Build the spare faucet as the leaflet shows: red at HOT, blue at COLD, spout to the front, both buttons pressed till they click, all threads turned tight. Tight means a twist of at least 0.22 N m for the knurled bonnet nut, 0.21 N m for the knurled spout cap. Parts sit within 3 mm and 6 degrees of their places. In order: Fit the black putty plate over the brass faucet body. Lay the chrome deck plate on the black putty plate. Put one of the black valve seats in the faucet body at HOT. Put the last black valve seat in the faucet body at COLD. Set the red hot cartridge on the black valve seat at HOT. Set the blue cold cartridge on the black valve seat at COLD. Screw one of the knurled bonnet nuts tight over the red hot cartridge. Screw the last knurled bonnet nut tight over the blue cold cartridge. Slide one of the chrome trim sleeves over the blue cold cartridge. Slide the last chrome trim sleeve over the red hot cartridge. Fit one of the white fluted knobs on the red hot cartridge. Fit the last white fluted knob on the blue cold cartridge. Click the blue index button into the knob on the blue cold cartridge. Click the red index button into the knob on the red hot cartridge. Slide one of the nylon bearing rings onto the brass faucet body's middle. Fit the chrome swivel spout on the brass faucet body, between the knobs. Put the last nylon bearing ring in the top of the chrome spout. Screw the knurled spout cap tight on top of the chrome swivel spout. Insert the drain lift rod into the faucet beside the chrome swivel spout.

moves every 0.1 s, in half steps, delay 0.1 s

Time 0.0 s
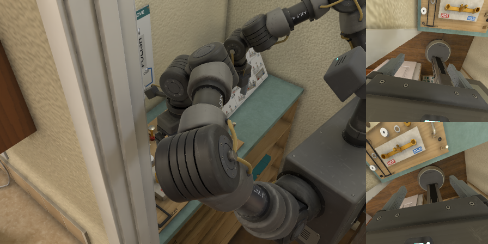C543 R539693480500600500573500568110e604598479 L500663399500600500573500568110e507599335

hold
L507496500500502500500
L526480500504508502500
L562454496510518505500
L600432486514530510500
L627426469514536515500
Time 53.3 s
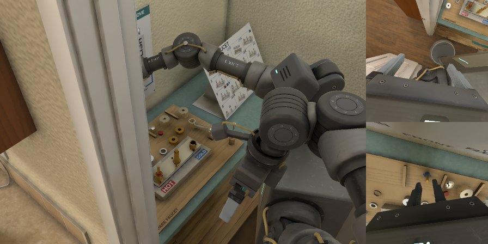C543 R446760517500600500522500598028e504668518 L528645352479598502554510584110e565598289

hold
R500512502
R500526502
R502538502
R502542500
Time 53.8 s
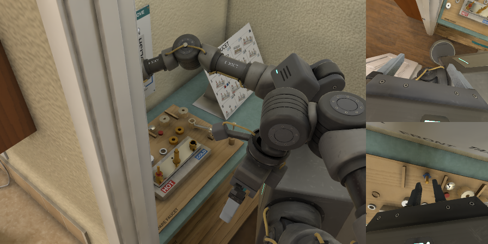C543 R446763517500600500522500598028e504670518 L528646352479598502554510584110e565598289

R500536500
R500528500
R500514500
hold
hold
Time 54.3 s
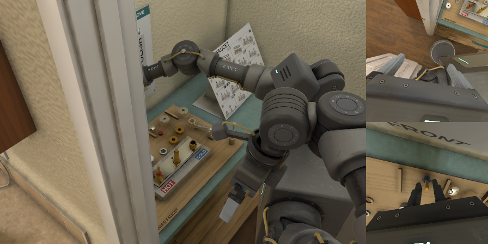C543 R446770517500600500522500598028e503675517 L528646352479598502554510584110e565598289

R500498500500500500472
hold
hold
hold
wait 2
R500482500500498500500
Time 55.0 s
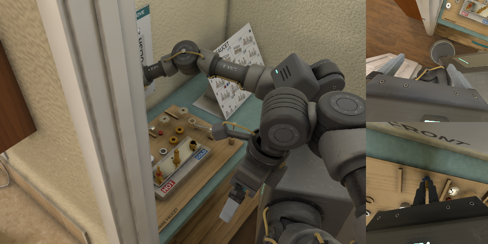C543 R446770517500600500522500598009e503675517 L528645352479598502554510584110e565598289

R504462500500494500500
R518440495500482500500
R539430486500468500500e534432542
R563430477500452500500e547424552
R584440472498440500500
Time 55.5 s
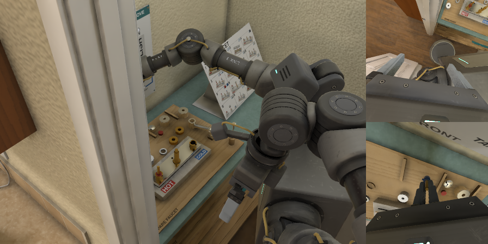C543 R451758515500600500506500600009e507667522 L528646352479598502554510584110e565598289

R594454469498432498500
R596462469500428498500
R596472469500426498500
R596478467500424498500e548464535
R596484467500424498500e543468528
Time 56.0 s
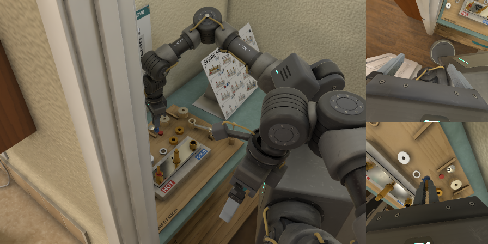C543 R474748508499600500449499586009e521653535 L528646352479598502554510584110e565598289

R600488467500426498500e539476524
R602492465498428498500e539484526
R602498467498434498500e533488520
R590506471500444498500e521496515
R577512474500458498500e511506511
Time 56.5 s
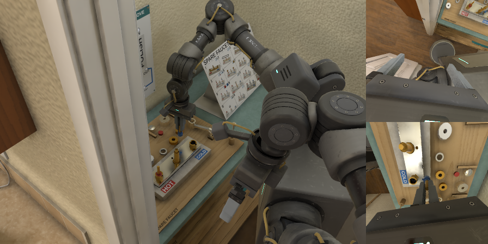C543 R498746499500600500409500542009e531648542 L528646352479598502554510584110e565598289

R555520479500472498500
R535524488500482500500
R516518495500490500500e498524506
Re502514506
hold
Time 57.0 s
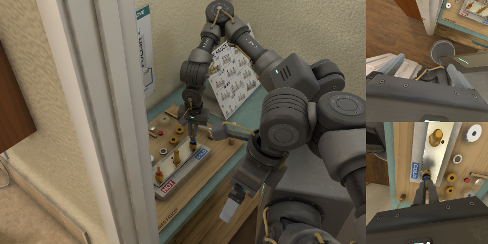C543 R508750496500600500403500524009e532651543 L528646352479598502554510584110e565598289

hold
hold
R500502498
R500506498
R500510498
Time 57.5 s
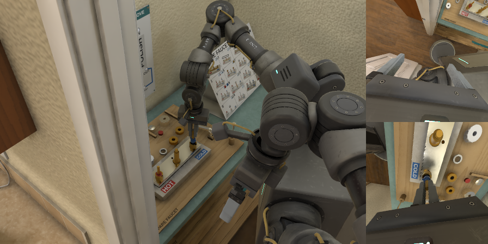C543 R509750496500600500403500524009e532652544 L528645352479598502554510584110e565598289

R500510500
R500508500
R500506500
R500506500
R500506500
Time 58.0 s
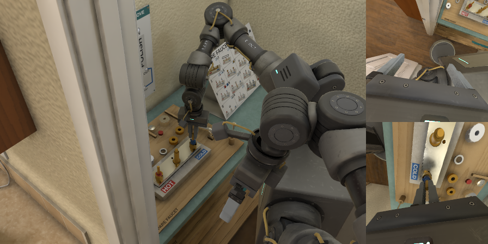C543 R509753496500600500403500524009e531653544 L528645352479598502554510584110e565598289

R500508500
R500508500
R500506500
R500506500
R500506500
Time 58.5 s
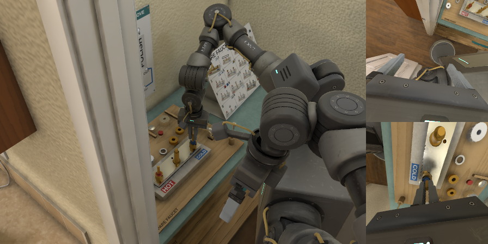C543 R508754496500600500403500524009e530655544 L528645352479598502554510584110e565598289

R500506500
R500504500
R500504500
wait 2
R500500500
hold
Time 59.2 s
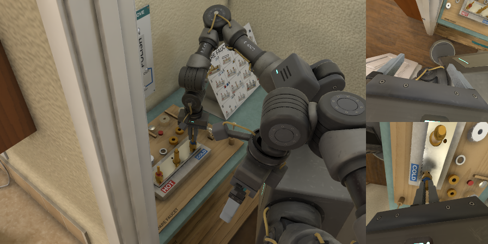C543 R508755496500600500403500524009e530656544 L528646352479598502554510584110e565598289

hold
hold
R500500500500500500514
hold
hold
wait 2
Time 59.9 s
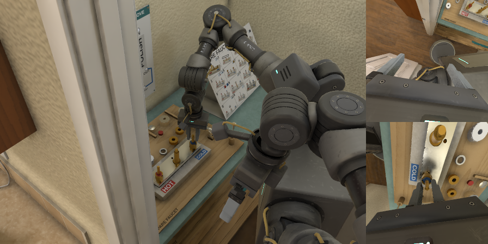C543 R508755496500600500403500524023e530656544 L528645352479598502554510584110e565598289

hold
R500480500
R498462502500496500512
R487448511500476500500
R475454523500454500522
R462476532500436500500
R456504538500428500519e504502502
